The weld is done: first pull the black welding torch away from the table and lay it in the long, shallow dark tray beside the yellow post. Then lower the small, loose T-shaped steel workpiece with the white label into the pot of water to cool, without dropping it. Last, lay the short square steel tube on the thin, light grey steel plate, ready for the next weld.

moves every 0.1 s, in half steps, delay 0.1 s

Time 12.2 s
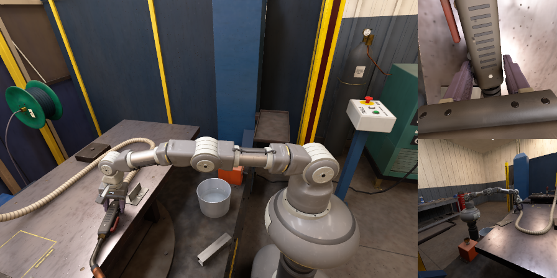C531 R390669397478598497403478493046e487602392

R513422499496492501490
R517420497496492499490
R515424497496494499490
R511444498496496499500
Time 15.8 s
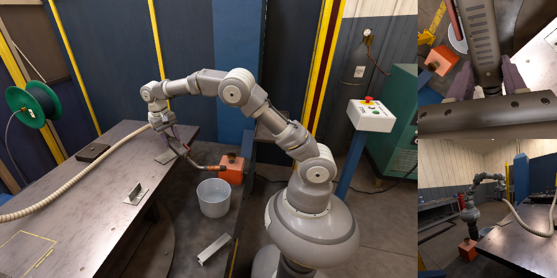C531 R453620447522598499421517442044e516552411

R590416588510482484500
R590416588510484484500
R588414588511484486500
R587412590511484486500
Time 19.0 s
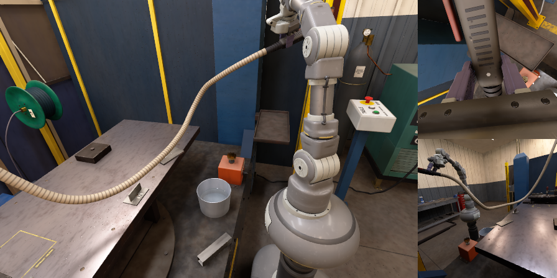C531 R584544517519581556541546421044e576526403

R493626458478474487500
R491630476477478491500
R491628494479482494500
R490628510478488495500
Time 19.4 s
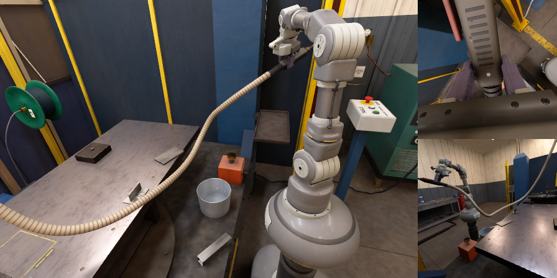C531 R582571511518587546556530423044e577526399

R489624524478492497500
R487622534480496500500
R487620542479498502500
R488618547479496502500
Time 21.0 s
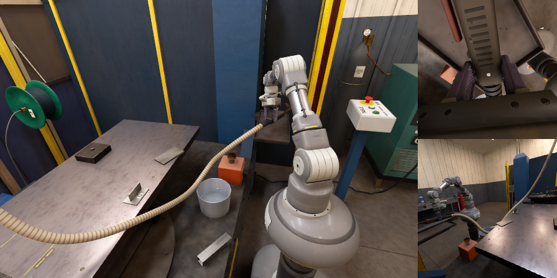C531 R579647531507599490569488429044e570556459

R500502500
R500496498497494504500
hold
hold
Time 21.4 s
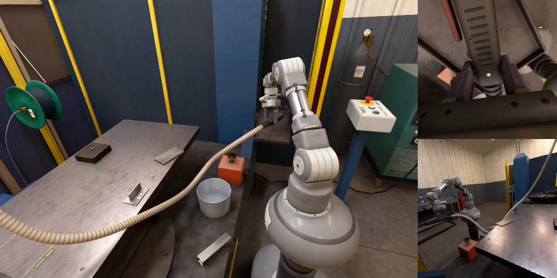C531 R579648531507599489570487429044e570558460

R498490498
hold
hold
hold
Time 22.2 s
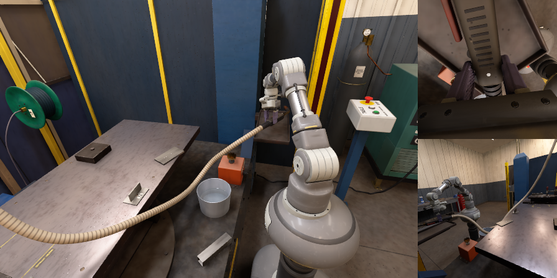C531 R578651532505599490570490429044e571558460

R498544498
R503536496
R505524497
R505516495498496502500
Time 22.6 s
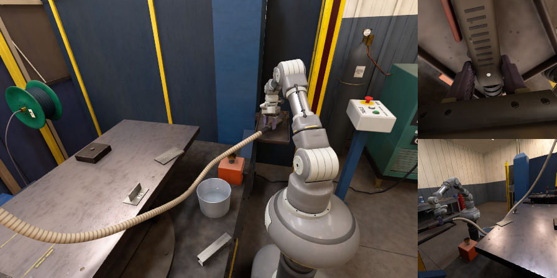C531 R578661532502600492570493429044e572561462

hold
R503496496
hold
hold
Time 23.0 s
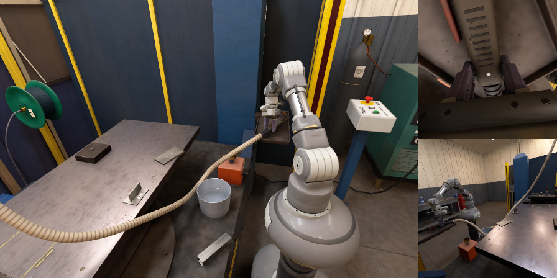C531 R578662532502600492570493429044e572561463

R503504496498496502510
R505504497498496502509
hold
hold
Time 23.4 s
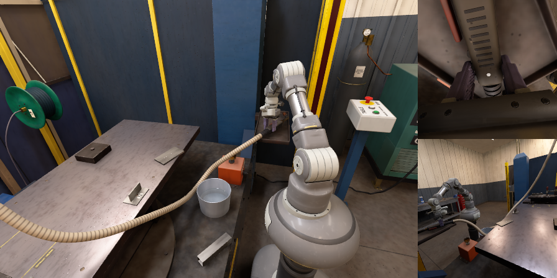C531 R578662532501600491571493430044e573562463

R505500495
hold
R498500498500500500516
hold
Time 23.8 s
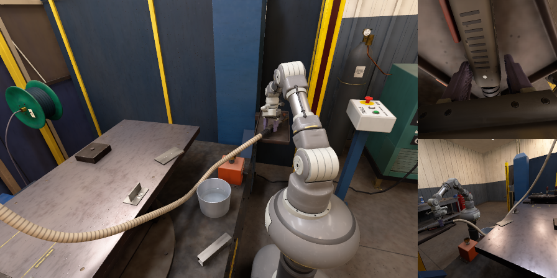C531 R579662531501600491571493430054e573562463

hold
R500498498
hold
hold
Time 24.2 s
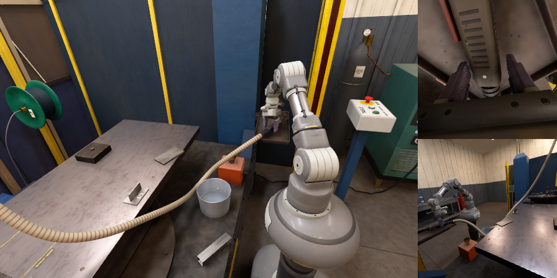C531 R579662531501600491571493430070e573562463

hold
hold
hold
R500500500
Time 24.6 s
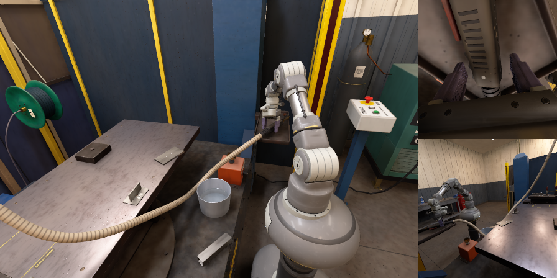C531 R579662531501600491571493430070e573562463

R498502500
hold
hold
hold
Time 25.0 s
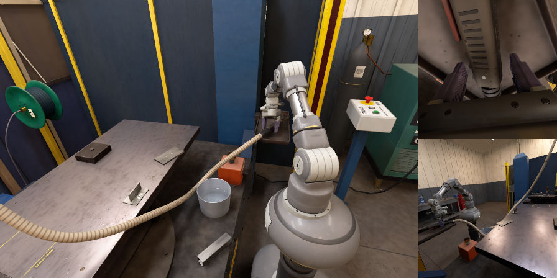C531 R578662531501600491571493430070e573562463

hold
R500486500
R496470499
R481444494504498501500
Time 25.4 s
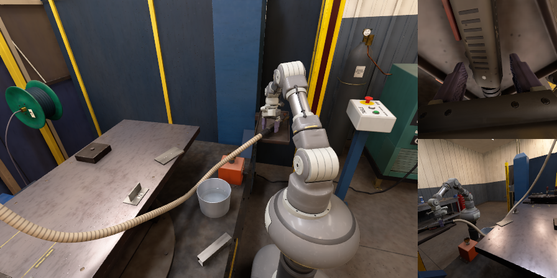C531 R578662531501600491571493430070e573561463

R463430484509496504500
R434430466516494510500
R411442448522494513500
R391462436523492515500
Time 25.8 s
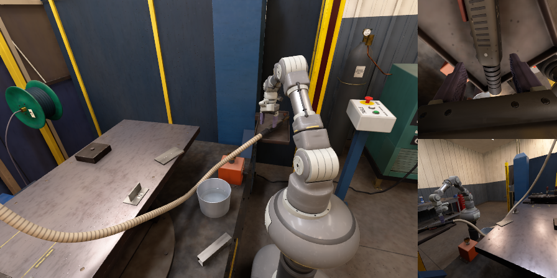C531 R571650528498600498573500431070e571550452

R382478430525492516500
R380494430525492518500
R380502428525492518500
R382510428525492519500
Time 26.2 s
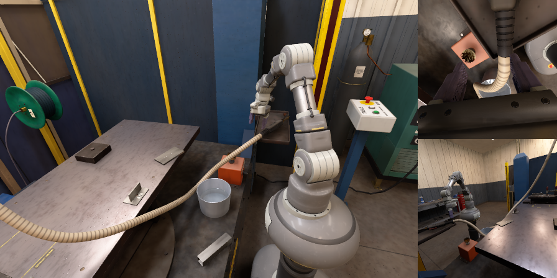C531 R547647515487598515575519437070e567540439

R383514426525492519497
R383518426523494519500
R383518424523494519500
R383516424519494516493
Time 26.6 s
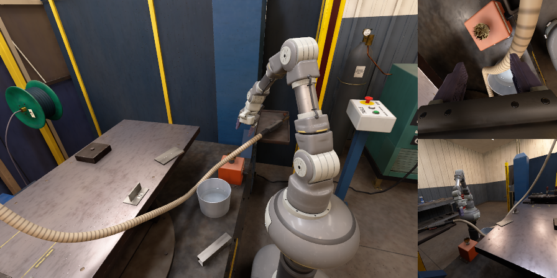C531 R529650504477594527575535443070e564536431

R385514423517494516490
R384512422514492513500
R384512422512492511496
R384510420509492508500
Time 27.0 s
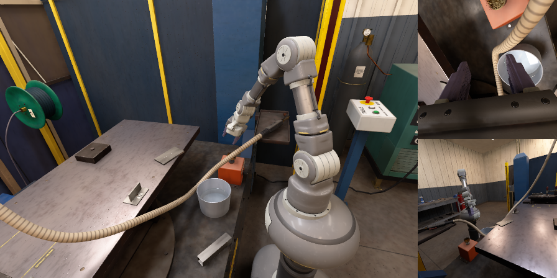C531 R506653489468587536573547451054e558535426

R384508420507492508496
R387506417503492505500
R389504417502490502496
R387502415500490500500
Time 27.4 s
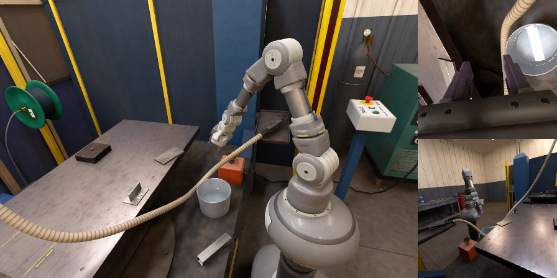C531 R488654477464585537574551456046e544536418

R387502417498490498495
R387500415495490495500e417524411
R390498413491488492500e420530405
R390494411490488488500e427534409
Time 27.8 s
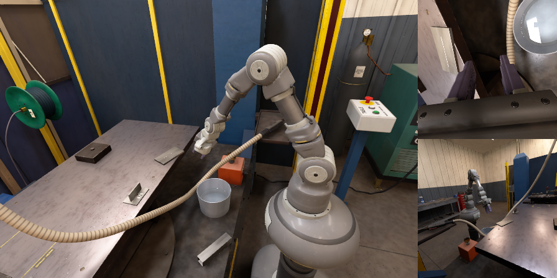C531 R468655463463587533577548459041e529540403

R390492411489486485500e433538418
R392490412487488483500e439544432
R394490412485488483500e440548446
R394490410484488480500e441554461
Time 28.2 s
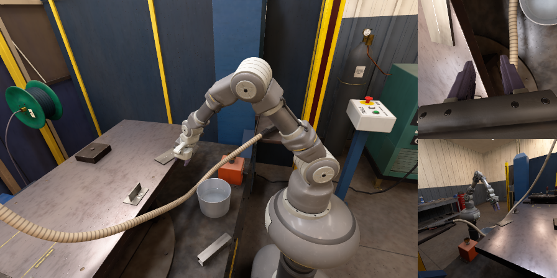C531 R449653447469592524584538462041e518548390

R394492412484488478500e438560473
R394494412484488478500e436570484
R393494416484488480500e434580494
R392498420484488480500
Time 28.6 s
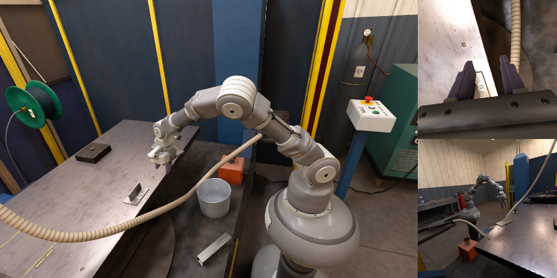C531 R430652432481597513591523465041e506560387

R395500425485490483500
R406508439487492485500
R422510453490494490500
R444514474493496494500
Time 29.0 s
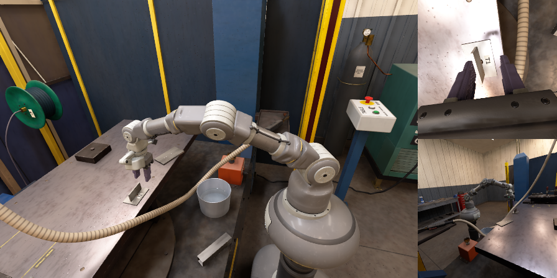C531 R411652418492600504595508469041e494579391

R464514488496498497500
R482510496
hold
hold
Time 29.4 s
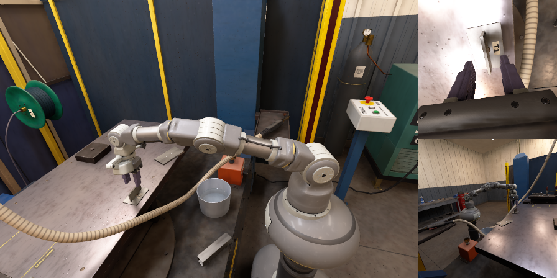C531 R406654417494600502595506470041e491588394

hold
R498506502
R498518502
R498534502
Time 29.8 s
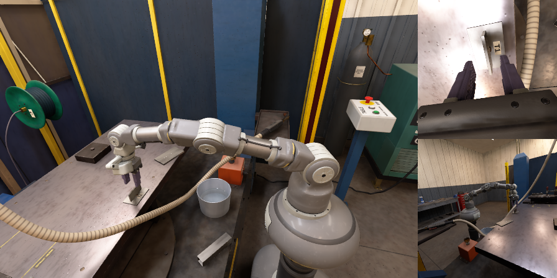C531 R406655417494600502595507470041e491588394

R498546502500500500488
R496548501
R496544501500500500483
R498532500
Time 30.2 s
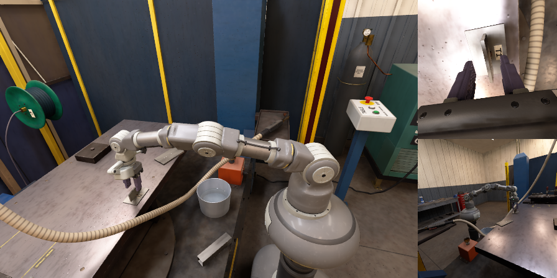C531 R405663417494600502595506470024e489592395

R500522500
R500512500
hold
R500500500
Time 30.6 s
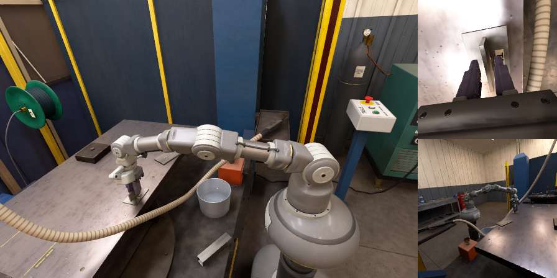C531 R405666417494600502595507470024e489594395

R500498500500500502476
hold
hold
R502500500
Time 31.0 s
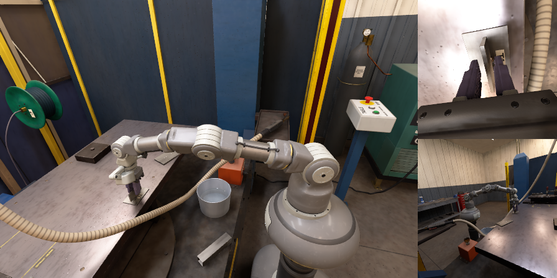C531 R405666417493600502595507470024e489593395

hold
hold
hold
hold
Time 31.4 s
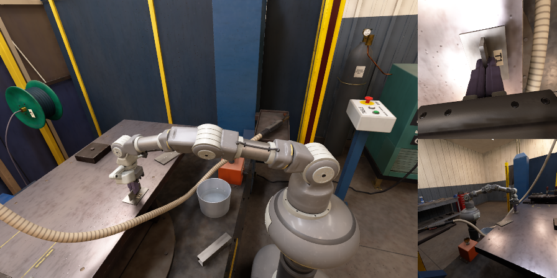C531 R405666417494600502595507470006e489593395

R502492500
R509478504
R528458512501504504500
R553442521500508508500
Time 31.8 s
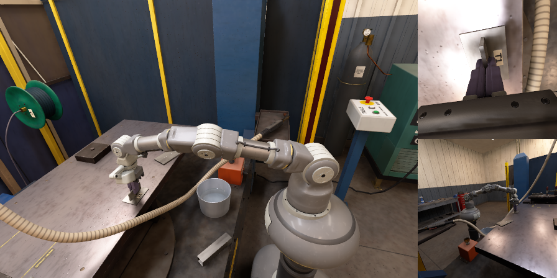C531 R406664418493600502595507469006e491589394

R580448537501512513500e558368467
R602466550501516516500e569368474
R616488561503518517500
R621504566503522517500
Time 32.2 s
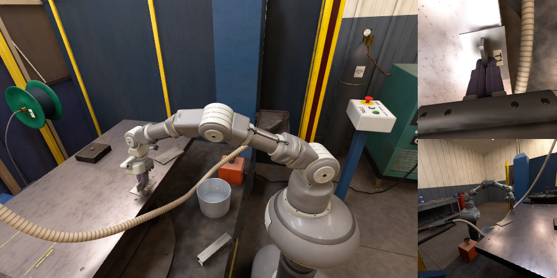C531 R419658424484599503592516463006e502566389

R619516566503522513500
R617524568502522509500
R615530567501520504500
R614534569500522500500
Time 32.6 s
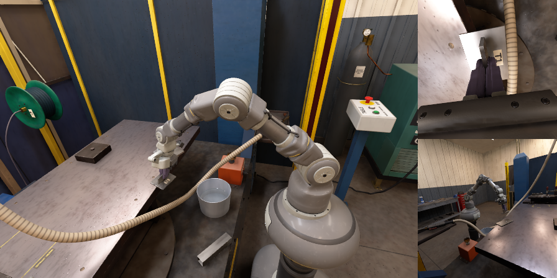C531 R442662437476597508583525451006e511554393

R614538569499522496500
R612544569498522491500e510494541
R610548568494522489500e501506545
R608554568491522484500
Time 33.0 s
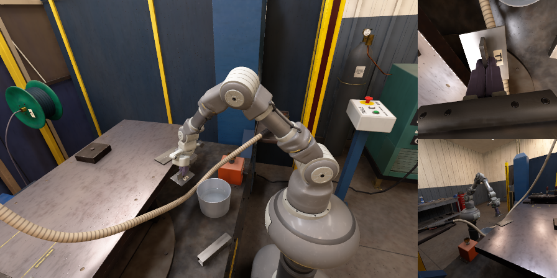C531 R460669447480597510578522441006e514552401

R606558567490524481500
R603564565490522481500
R596574559490520481500
R587584555489518483500
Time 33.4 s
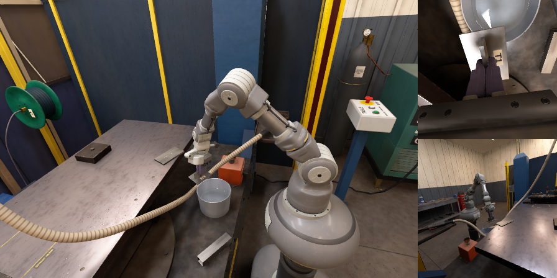C531 R478680459491599505570510430006e512557412

R569590543491514486500
R551588531494510491500e473564560
R531574517497506495500e479554543
R516556510
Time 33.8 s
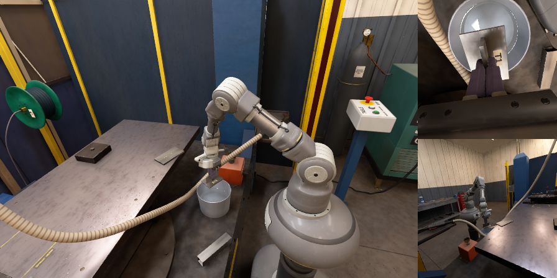C531 R490696466499600500565500424006e507568423

R507536504500502500500
R504520501
R502508498
hold
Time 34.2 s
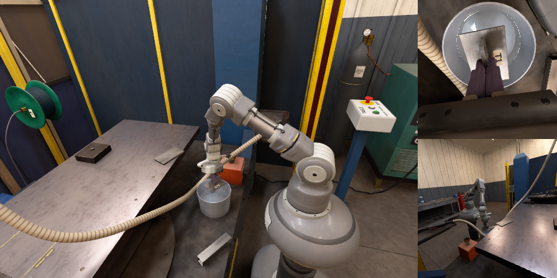C531 R491703467500600500564500423006e506572426

hold
R500496500
hold
R500498500
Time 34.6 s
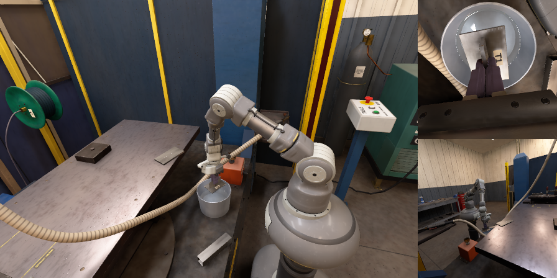C531 R492704467500600500564500423006e506572426

R500508500
R500522500
R500544500
R500558500
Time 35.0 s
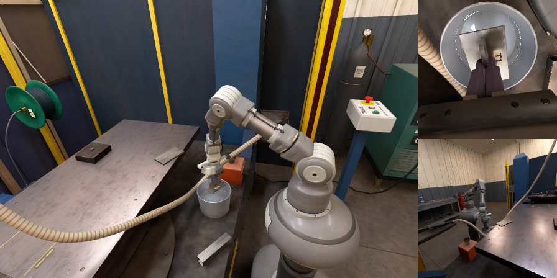C531 R491706467500600500564500423006e506575428

R502570498
R502570500
R500572498e486562526
R500570498
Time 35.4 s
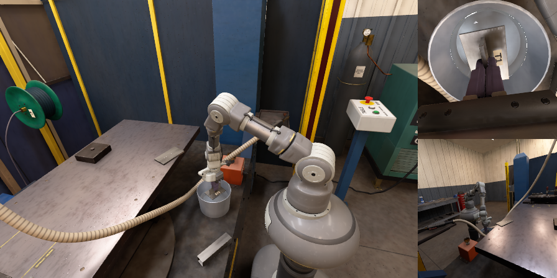C531 R492719467500600500564500423006e504585434

R500570498
R500566500
R500560500
R500548500
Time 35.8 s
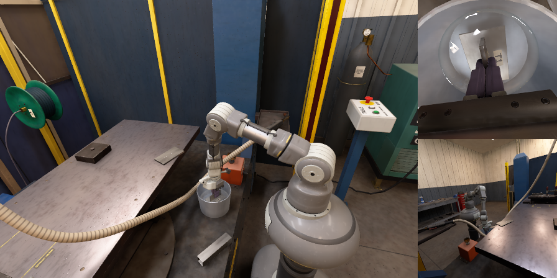C531 R491733467500600500564500423006e502596438

R500536498
R502526500
R500520500
R500514500
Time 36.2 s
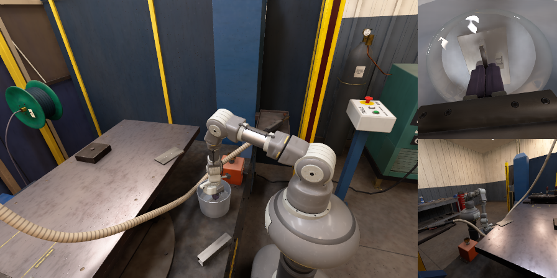C531 R491739467500600500564500423006e502601440

R500508498
hold
hold
R500504498500500500522
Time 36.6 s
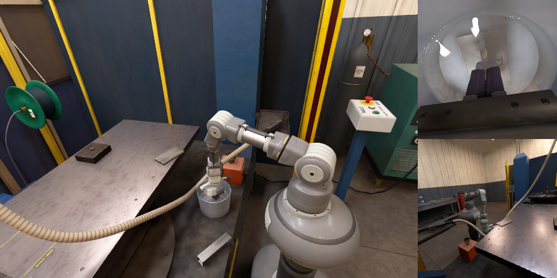C531 R491740467500600500564500423006e502602440

hold
hold
hold
hold
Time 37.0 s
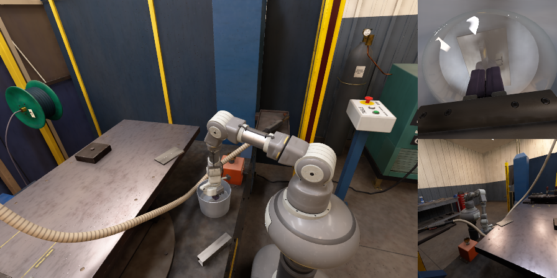C531 R491741467500600500564500423020e502602440

hold
hold
hold
R500486502
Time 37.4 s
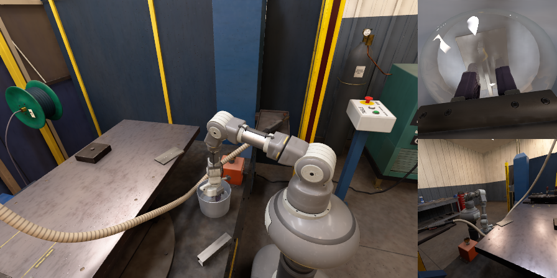C531 R491741467500600500564500423028e502603440

R500470500
R500444500
R502424498
R500400502e504414462
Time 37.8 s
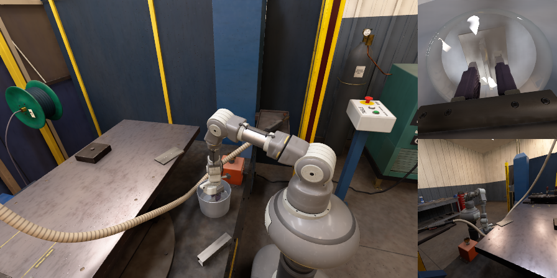C531 R491735467499600500564500423028e503595438

R500384500
R500376490500502502500
R503382476501502506504
R505418456503504515500
